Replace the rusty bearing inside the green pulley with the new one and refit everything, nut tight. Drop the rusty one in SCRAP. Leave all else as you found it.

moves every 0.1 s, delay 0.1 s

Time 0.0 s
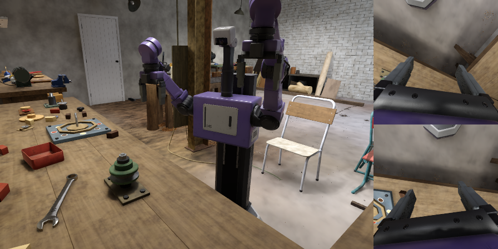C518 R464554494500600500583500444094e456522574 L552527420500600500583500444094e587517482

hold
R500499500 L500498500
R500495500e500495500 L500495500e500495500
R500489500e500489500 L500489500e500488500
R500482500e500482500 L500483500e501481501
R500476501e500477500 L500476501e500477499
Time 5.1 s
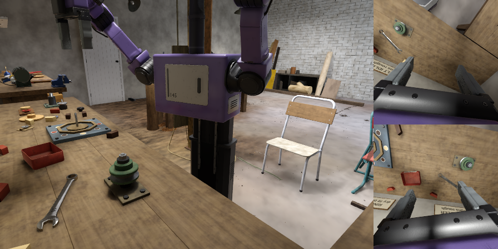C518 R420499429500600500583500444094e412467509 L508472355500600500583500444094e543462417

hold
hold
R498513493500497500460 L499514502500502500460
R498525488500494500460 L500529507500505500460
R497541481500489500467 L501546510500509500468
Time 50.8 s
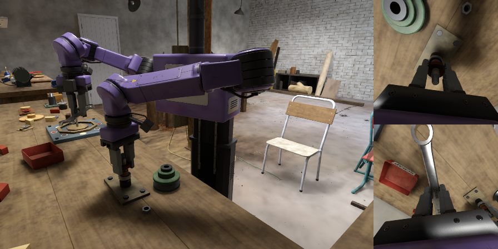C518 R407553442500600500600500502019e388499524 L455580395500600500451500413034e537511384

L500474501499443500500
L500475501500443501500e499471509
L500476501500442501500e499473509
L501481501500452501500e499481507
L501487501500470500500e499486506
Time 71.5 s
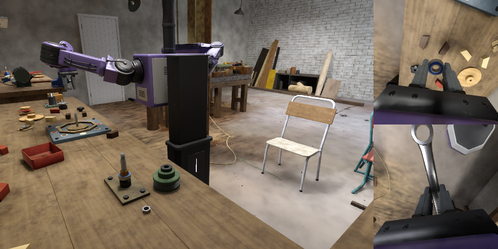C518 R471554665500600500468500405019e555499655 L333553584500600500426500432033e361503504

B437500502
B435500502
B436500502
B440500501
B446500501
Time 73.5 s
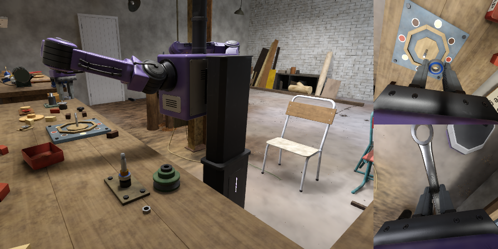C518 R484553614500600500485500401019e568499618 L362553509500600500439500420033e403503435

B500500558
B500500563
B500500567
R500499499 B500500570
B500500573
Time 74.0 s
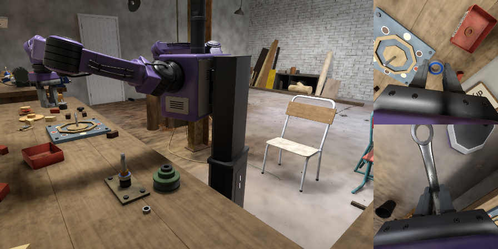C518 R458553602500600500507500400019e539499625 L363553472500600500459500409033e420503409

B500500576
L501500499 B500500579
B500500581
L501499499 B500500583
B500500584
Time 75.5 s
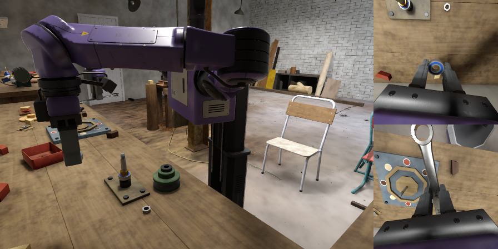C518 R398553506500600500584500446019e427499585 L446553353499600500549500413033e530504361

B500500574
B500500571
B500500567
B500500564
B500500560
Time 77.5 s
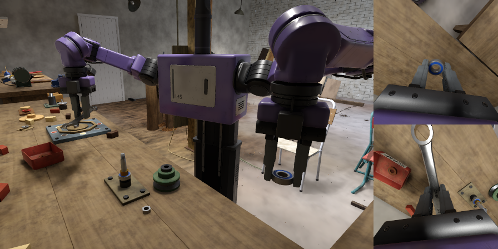C518 R414553434500600500600500504019e393499515 L539553335500600500590500456033e604503389

L489501508500502500500
L477502517500504500500
L462504527500507500500
L453505534500510500500
L447507537500512500500e476490490
L446507539500513500500
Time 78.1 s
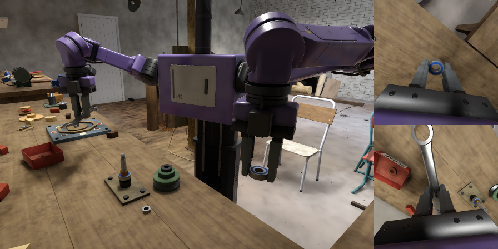C518 R414553434500600500600500504019e393499516 L531554340500600500587500451033e600500387

L445508539500513501500
L445507540500513501500
L445507540501513501500e462490490
L445507540501514501500e458491491
L445507540500514501500e455493492
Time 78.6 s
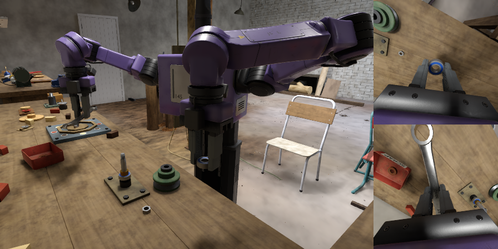C518 R414553434500600500600500504019e393499515 L506557358500600499576500434033e586495383

L444507539500513501500e452493494
L444507539500513501500e450495496
L444507539500513500500e447497498
L445507540500514500500
L444507540500514501500
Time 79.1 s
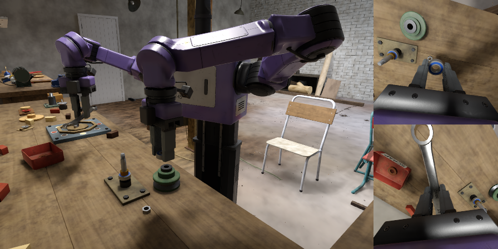C518 R414553434500600500600500504019e393499515 L483561375500600500561500421033e566492381

L445507539500513501500e445503507
L446507538500512501500e446506509
L453506533500510501500e453507510
L462505527500507501500
L476502517500504501500
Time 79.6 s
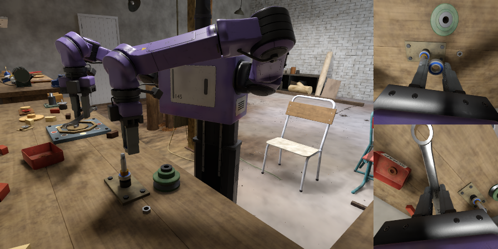C518 R413553434500600500600500504019e393499515 L461564391500600500546499411033e543493384

L489501508
hold
hold
hold
hold
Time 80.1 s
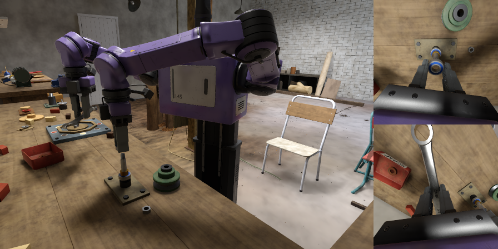C518 R414553434500600500600500504019e393499516 L455564395500600500543500410033e537494386

hold
L500499499
hold
hold
hold
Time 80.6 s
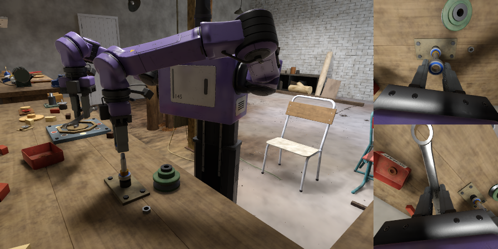C518 R413553434500600500600500504019e393499516 L455564395500600500543500410033e537494386

hold
L501508501
L501517501
L501524501
L500525501e497514495
L500523501e497515495
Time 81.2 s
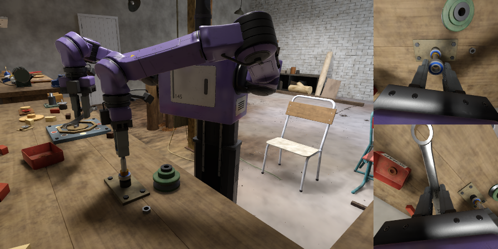C518 R414553434500600500600500504019e393499516 L455569395500600500543500410033e537495386

L500520501e498512496
L500518500
L501521500
L501525500
L501527500
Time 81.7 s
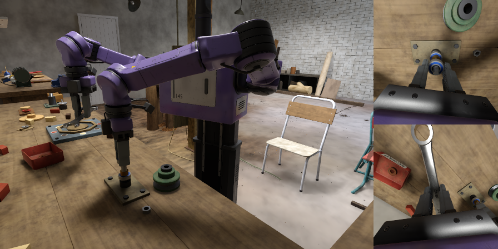C518 R414553434500600500600500504019e393499515 L455575395499600499543500410033e536499384

L501527500
L501525500
L501520500
L501514500
L501506500
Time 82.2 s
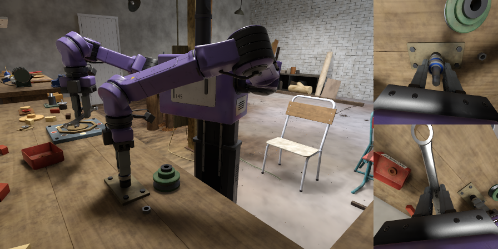C518 R414553434500600500600500504019e393499516 L455582395499600499543500410034e535502384

L501499500
L501498500
hold
hold
hold
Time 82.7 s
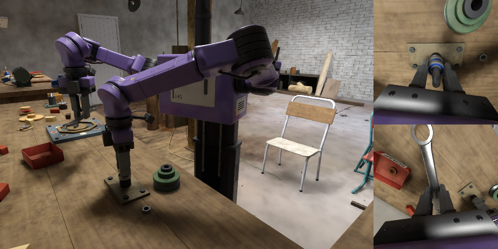C518 R413553434500600500600500504019e393499516 L455582395499600500543500410033e535501384

L501498500500500500539
hold
hold
hold
L500493500
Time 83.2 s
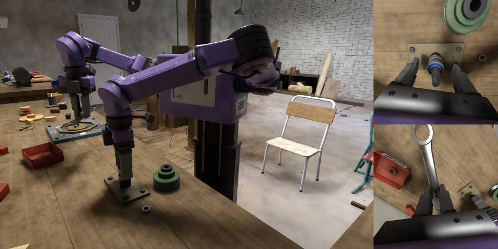C518 R414553434500600500600500504019e393499516 L455582395499600499543500410072e535501384

L500481500e503494501
L500466500e506488502
L501456501e507482504
L508454502e513478504
L520458503e523477501
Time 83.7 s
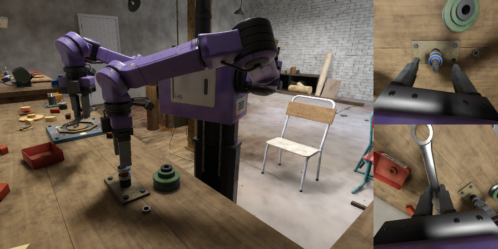C518 R413553434500600500600500504019e393499516 L455573395499600500543500410072e536498385

L536473505e536482496
L550492507
L558512508
L560527508
L551534508e540512489
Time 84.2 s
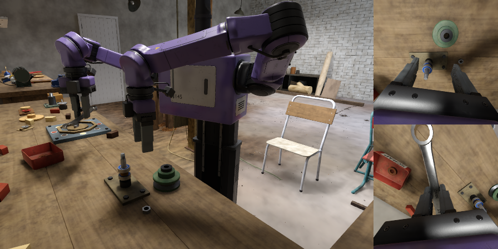C518 R414553434500600500600500504019e393499516 L472564397499600499543500410072e551491383

L537536506
L522529504
hold
L504507501
hold
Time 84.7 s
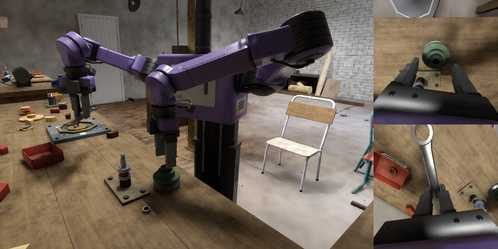C518 R413553434500600500600500504019e393499516 L484576399499600499543500410072e562495380

hold
hold
L500512500
L500523500
L500529500e495515494
L500526499
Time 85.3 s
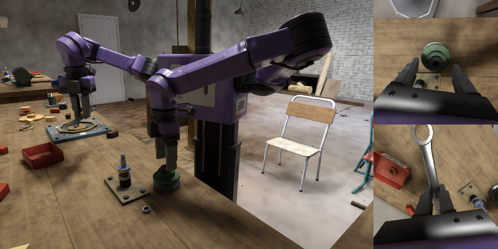C518 R414553434500600500600500504019e393499516 L485579399500600500543500410072e561496379

L501518500
L501509500
hold
hold
hold
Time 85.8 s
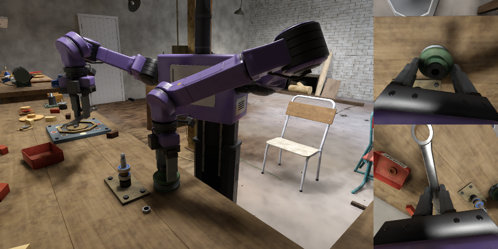C518 R414553434500600500600500504019e393499516 L485586399499600500543500410072e560500378

L500500500500500500460
L500500500500500500460
L500500500500500500460
L500500500500500500490
L500492500500500500490
L499477500500500500490
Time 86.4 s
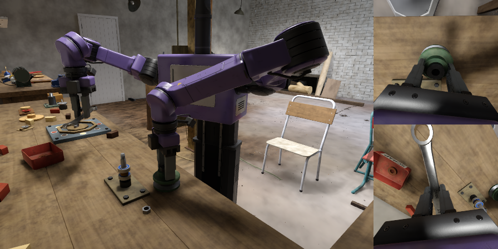C518 R414553434500600500600500504019e393499516 L485586399499600500543500410049e560500378

L496458499e506482507
L491443499e504476510
L481436498e495475512
L468437497e481475513
L454447495
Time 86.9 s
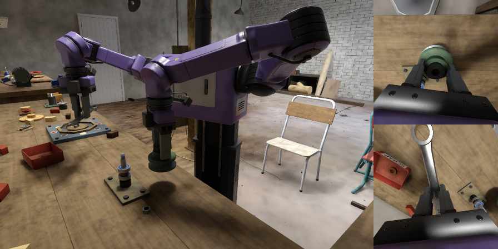C518 R414553434500600500600500504019e393499516 L481568398500600500543500410049e561493381

L443461493
L441477493
L448490494
L462497496e466508508
hold
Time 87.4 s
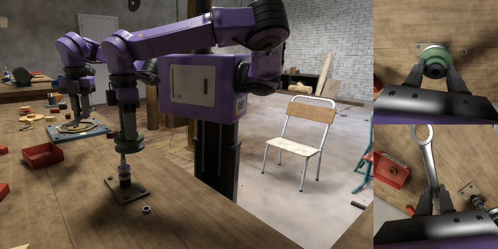C518 R413553434500600500600500504019e393499515 L459555395500600500543500410049e543488387

L492500499
hold
hold
hold
L500507500
L501517500
